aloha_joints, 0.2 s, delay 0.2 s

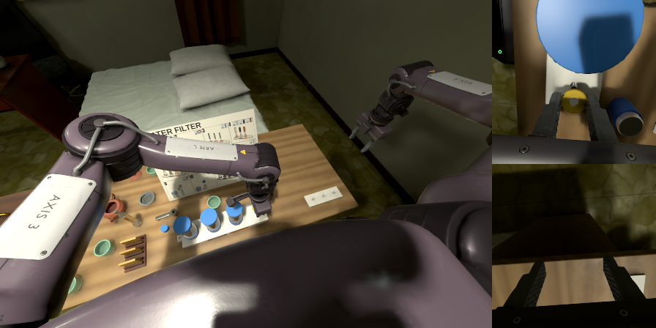R joints 107 78 -127 67 -72 11 -10, 413 -615 929, 0 0 -100, -100 0 0, 66. L joints 86 -13 -111 90 -70 -4 104, 306 -126 872, 0 0 -100, 100 0 0, 29. Torso joints 784. Base. Camera 122 -27 1481, 51 -17 -84, -31 -95 0
[1.500, -0.230, -1.941, 1.575, -1.219, -0.075, 1.807, 0.26, 1.860, 1.355, -2.212, 1.171, -1.256, 0.192, -0.175, 0.60, 0.784, 0.000, 0.000, 0.000]

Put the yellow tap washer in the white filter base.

[1.454, -0.263, -2.023, 1.507, -1.147, -0.090, 1.739, 0.23, 1.860, 1.355, -2.212, 1.173, -1.255, 0.191, -0.174, 0.60, 0.784, 0.000, 0.000, 0.000]
